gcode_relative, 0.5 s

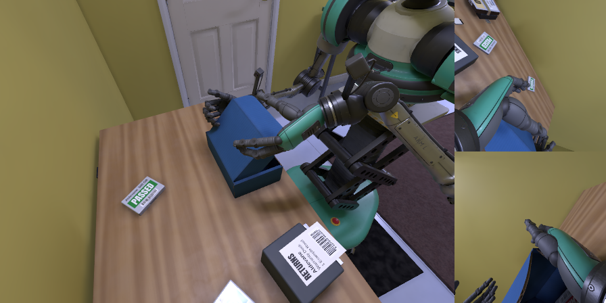R 576 -54 169, 47 84 28, 87 -50 4, 0, tips 64 96 80, 23 81 105, 5 84 111, -13 78 106, -32 68 91. L 565 106 261, 54 -83 -15, -69 -54 49, 96, tips 17 11 124, 21 -106 124, 4 -105 125, -13 -106 121, -28 -105 102. Base. Camera 721 427 552, -20 -65 -73, -93 35 -6

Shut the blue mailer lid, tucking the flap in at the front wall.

T2 G91 G1 X-7.1 Y-19.2 Z-3.2 A10.0 B-0.6 C-5.1 S88.2
T2 M100 (thumb) -1.4 -8.3 0.8
T2 M100 (index) 0.1 13.3 1.1
T2 M100 (middle) -0.1 8.7 0.1
T2 M100 (ring) 0.0 10.1 0.0
T2 M100 (little) -0.5 6.7 4.1
